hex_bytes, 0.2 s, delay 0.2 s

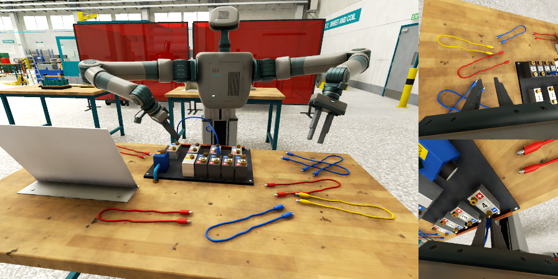R -163 370 1009, 46 82 33, -58 0 82, 13. L 416 306 809, -34 87 -35, -94 -34 8, 34. Base. Camera 1327, 0 36 93, 100 0 0

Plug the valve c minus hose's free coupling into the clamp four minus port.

800800800800800800FFF800800800800800800BB4800800800
